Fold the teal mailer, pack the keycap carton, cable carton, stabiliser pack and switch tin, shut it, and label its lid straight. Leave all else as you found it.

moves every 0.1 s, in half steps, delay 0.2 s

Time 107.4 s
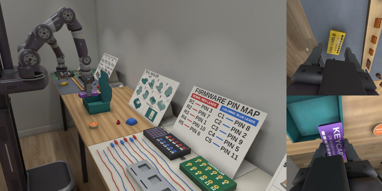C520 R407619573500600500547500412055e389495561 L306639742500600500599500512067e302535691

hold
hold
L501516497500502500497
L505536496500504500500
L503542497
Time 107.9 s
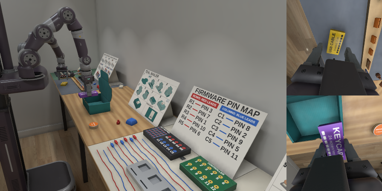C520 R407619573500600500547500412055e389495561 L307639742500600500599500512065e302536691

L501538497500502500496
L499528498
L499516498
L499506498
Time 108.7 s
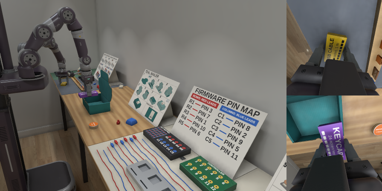C520 R407619573500600500547500412055e389495561 L307650741500600500600500510060e303544692

hold
hold
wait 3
L499490498
L499476498
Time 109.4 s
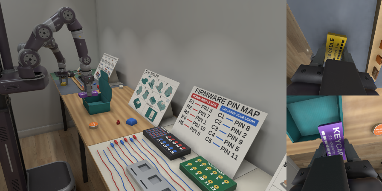C520 R407619573500600500547500412055e389495561 L307650742500600500600500510047e303544692

L499440498
L499406496
L503390491500502500500
L509394482500506500500
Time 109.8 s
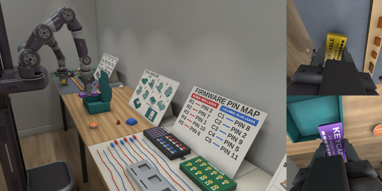C520 R407619573500600500547500412055e389495561 L307639742500600500600500510047e303534691

L525412460498514501500
L540436435498522501500
L552464418498528501500
L557486410497532499500
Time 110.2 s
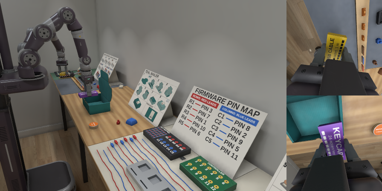C520 R407619573500600500547500412055e389495561 L312620733500600501600500500047e306516683

L559496408497534499500
L558498406498534501500
L560498405498532501500
L560498405499534498500
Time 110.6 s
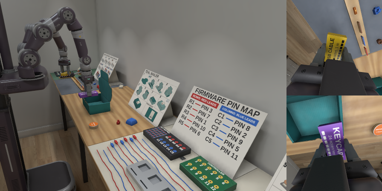C520 R407619573500600500547500411055e389495561 L325619714499600501597501475047e313507673

L558498406499534498500
L558498406497532499500
L559498408497532499500
L559498408497534499500
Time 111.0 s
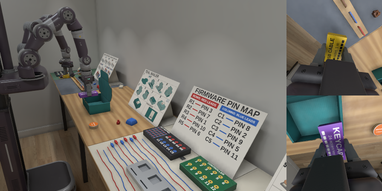C520 R407619573500600500547500412055e389495561 L338619694500600501588501452047e322501664

L560498405497534499500
L560498405499534498500
L559498408499534498500
L559498408497534499500
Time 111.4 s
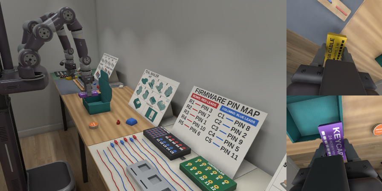C520 R407619573500600500547500412055e389495561 L351619675500600501573501432047e331499653

L559498408498534501500
L557498410498532501500
L545500425497526499500
L531500446497518499500
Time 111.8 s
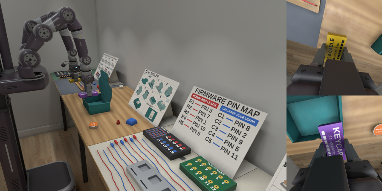C520 R407619573500600500547500412055e389495561 L364619655499600501554502416047e340498641

L516500472497510499500
L505498490
hold
hold
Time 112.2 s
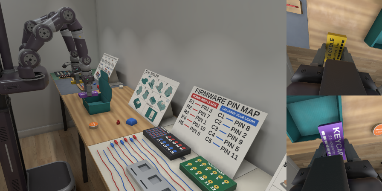C520 R407619573500600500547500412055e389495561 L368619648500600500547500412047e342498636

R514508517
R532520536500502500500
R545538549500504500500
R549556556502504499500
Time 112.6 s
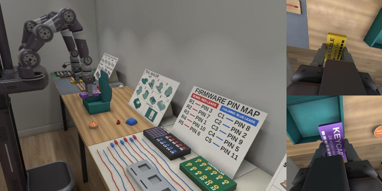C520 R411621576499600499546500411055e391499564 L368619648500600500547500412047e342498636

R537578543501504497500
R520590523
R507578508
R500560500
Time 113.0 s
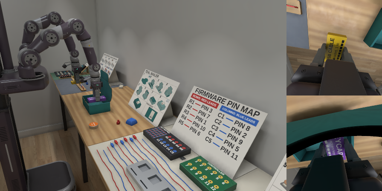C520 R419638586499600499543499410055e399515572 L368619648500600500547500412047e342498636

R497544499
R497532499
R497522499
R497514499502500499513
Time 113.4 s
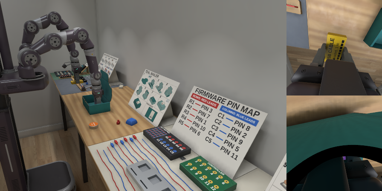C520 R419648586500600500544500410055e402524574 L368619648500600500547500412047e342498636

hold
R500504500500500500500
hold
hold
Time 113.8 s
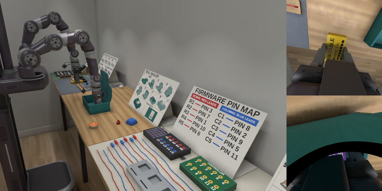C520 R419651586500600500544500410068e403526574 L368619648500600500547500412047e342498636

hold
R497472499
R497446499 L501500496
R496422495 L517502480
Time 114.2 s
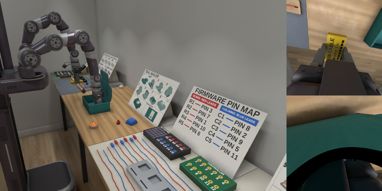C520 R419649586500600500544500410068e402524574 L368619648500600500547500412047e342498636

R491406490 L538504461
R480404477500498500500 L559506441502502499500
R466414460500496500503 L572508424
R453432444499496503500 L579510418499502498500
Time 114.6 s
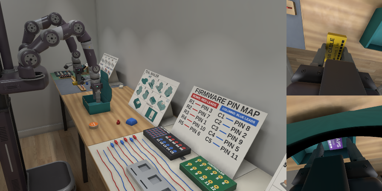C520 R417630584501600500544500410068e396508569 L376620640499600501546501411047e347501631

R444452438499496503500 L581510417
R461474458 L581510417497502499500
L579512418
L579520420497502499500
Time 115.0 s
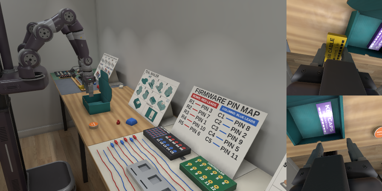C520 R408619573501600501547500411071e389496561 L394622622499600501545501411047e357507620

L575530426
L554558445499502496500
R496498499 L529584467
L512582486
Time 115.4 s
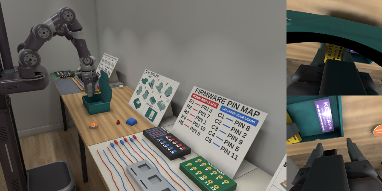C520 R408619573500600500547500412071e389496561 L409630607499600501544501410047e366520611

L501564497
L498546501
L496534501
L496522501
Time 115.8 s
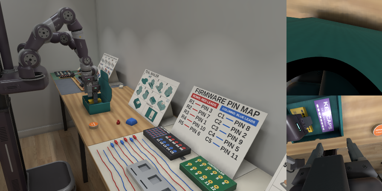C520 R408619573500600500547500412071e389496561 L411646605500600500544500410047e370532609

L498514501500500500513
hold
R498498501
hold
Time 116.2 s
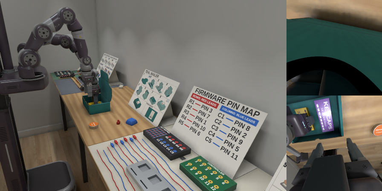C520 R408619573500600500547500412071e389496561 L411649605500600500544500410060e371536609

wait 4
R499498503 L497500503
hold
L496498501
hold
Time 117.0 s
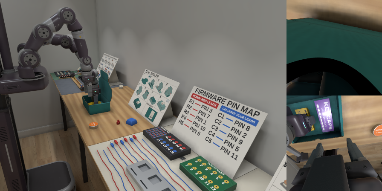C520 R408619573500600500547500412071e389496561 L411650605500600500544500410060e371536609

hold
L498472501
L498444501
L493416504
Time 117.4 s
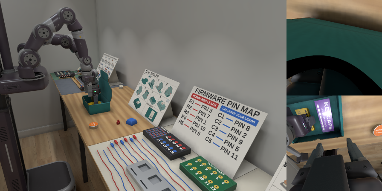C520 R408619573500600500547500412071e389496561 L411647605500600500544500410060e370533609

L485402513
L465410534
L444430554501498502504
L430456569
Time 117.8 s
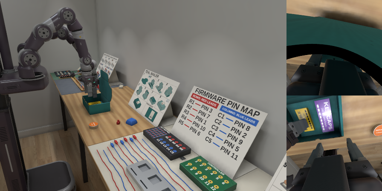C520 R408619573500600500547500412071e389496561 L407629609501600500544500410060e364517612

L421478576
L418486579501498502500
L418486579501498502504
L418486579
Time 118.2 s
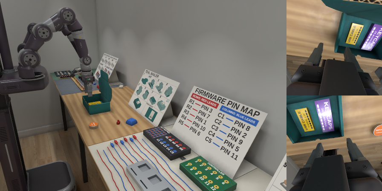C520 R408619573500600500547500412071e389496561 L391622625500600500545500411064e355506622

L418488579501498502500
L418488579
L423488573501498502500
L451492545
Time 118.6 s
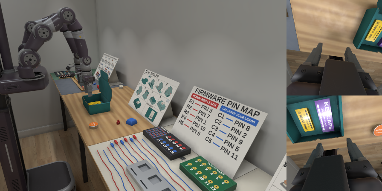C520 R408619573500600500547500412071e389496561 L374620642500600500546499411068e345500633

L482498516503500501503
L496500501
hold
hold
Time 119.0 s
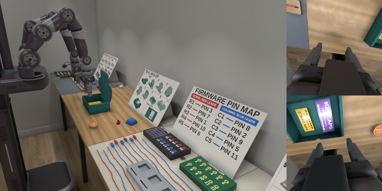C520 R408619573500600500547500412071e389496561 L368619648500600500546500411071e342498636

hold
hold
B497506505
B491516513
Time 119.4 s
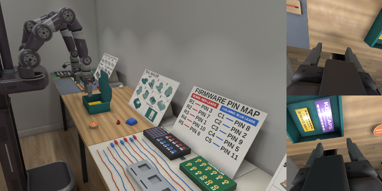C520 R408619573500600500547500412071e389496561 L368619648500600500546500411071e342498636

B485526523
B479535531
B474544538
B470550543
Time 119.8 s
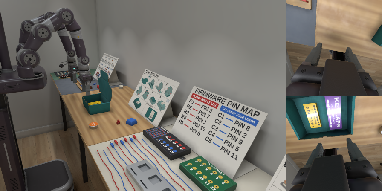C520 R398619585500600500552500415071e378496573 L353619658499600501552501415071e327498645

B468553546
B467554547
B467553547
B470550544
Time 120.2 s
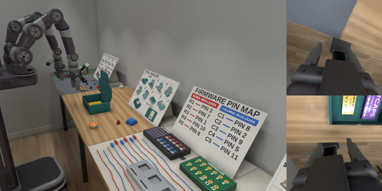C520 R370619611500600500563500423071e354496595 L316619677500600500563500423071e293498660

B473545540
B477538533
B483529525
R504500494 B489519516
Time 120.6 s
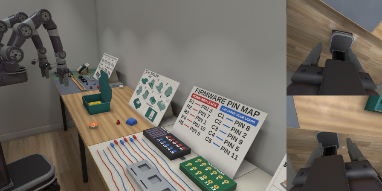C520 R344619630500600500572500431071e330496613 L282619689500600500572500431071e262498669

B496508508
B504502504
B513501506
B522502511
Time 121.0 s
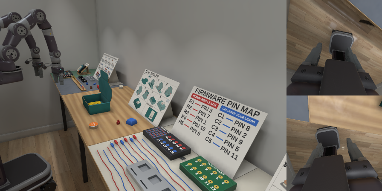C520 R337619635500600500575500433071e324496617 L274619691500600500574500433071e254499671

B531503516
B539505521
B546507525
B552507529
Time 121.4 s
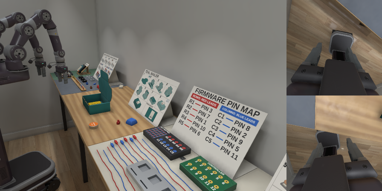C520 R343619649500600500578500437071e330496631 L277619703500600501578501437071e258499682

B557507531
B560508533
B563509534
B563509535
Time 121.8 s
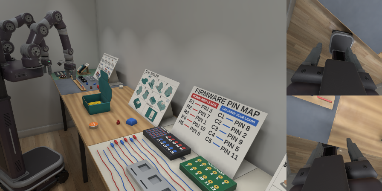C520 R351619679500600500583500444071e340496660 L280619726500600500583501444071e263499704

B562509534
B560509533
B557508531
B551507528
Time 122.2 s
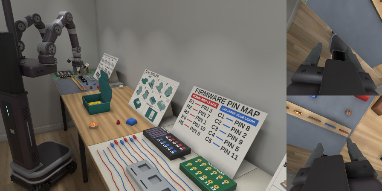C520 R356619714500600500589500453071e347496693 L281619753500600500588500453071e266498728

B545506525
B538505521
B530503516
B521502511
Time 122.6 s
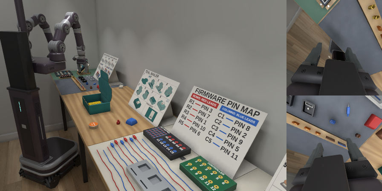C520 R357619739500600500592500461071e350496717 L279619773500600500592500460071e266498747

B511501506
hold
hold
hold
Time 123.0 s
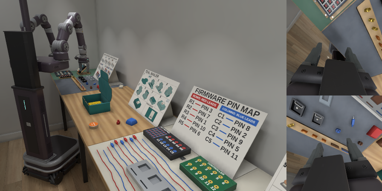C520 R358619746500600500593500463071e351495724 L279619778500600500593500462071e266498752

hold
hold
hold
hold
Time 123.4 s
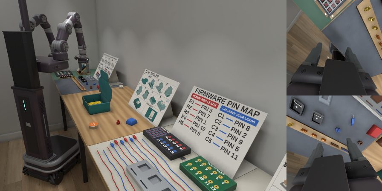C520 R358619746500600500593500462071e351496725 L279619778500600500593500462071e267499752

hold
R524498490500498500497
R552500485500494500496
R577500477500492500500
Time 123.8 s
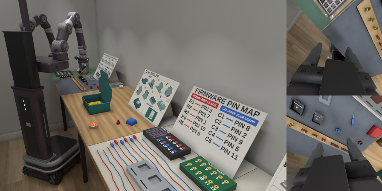C520 R360619745500600500593500463068e352496724 L279619778500600500593500462071e266498752

R596500471500490500500
R603500469499488498500
R603500467499488498496 L499498498
R603498467499488498500
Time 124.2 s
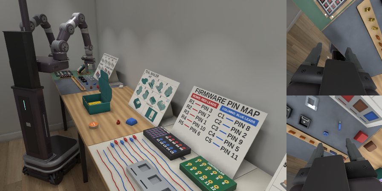C520 R379619740499600500595501470067e365497719 L279619778500600500593500462071e266498752

R603498469499488498500
R603500469499488498500
R605500468499488498496
R605500468499488498500
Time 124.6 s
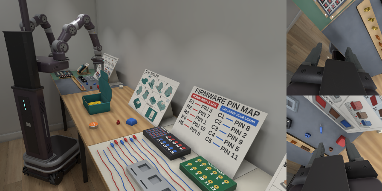C520 R401620734499600500598501479063e378500712 L279619778500600500593500462071e266498752

R603500469501490497500
R602500470501490497500
R602502470499488496497
R598518471499488496500
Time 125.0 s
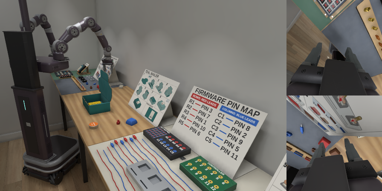C520 R424620728499600501599501487059e389507706 L279619778500600500593500462071e266498752

R592538473499490498500
R577562477499492498500
R559576481499494498500
R540570487501494497500
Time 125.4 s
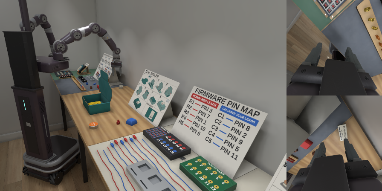C520 R444628722499600500600501495056e401521702 L279619778500600500593500462071e266498752

R524552490501496496497
R511526494
hold
R497500499500500500500
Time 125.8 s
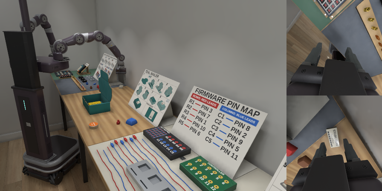C520 R451640720500600500600500498053e405533701 L279619778499600500593501462071e266498752

hold
hold
hold
hold
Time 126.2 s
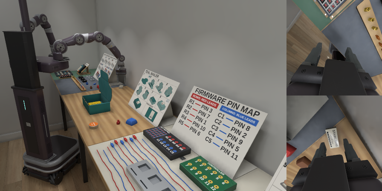C520 R451640720500600500600500498053e405534701 L279619778499600500593501462071e266498752

R496516499500502500500
R493534498500504500500
R493542498
R495538497499500498495
R497528497
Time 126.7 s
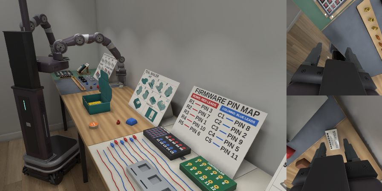C520 R450645720499600500600501496053e406539702 L279619778500600500593501462071e266498752

R497518499502500499478
hold
hold
hold
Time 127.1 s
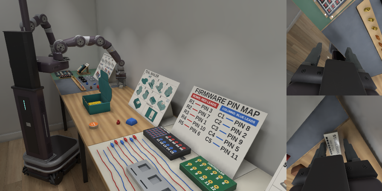C520 R450652720500600500600500496053e407543702 L279619778499600500593501462071e266498752

hold
R497498499
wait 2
R497496499
R497490499
R498474501
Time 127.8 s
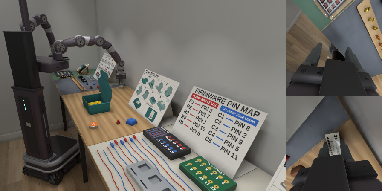C520 R450651720500600500600500496035e407542702 L279619778499600500593501462071e266498752

R498436501
R496402499
R487386500498502501500
R472390505
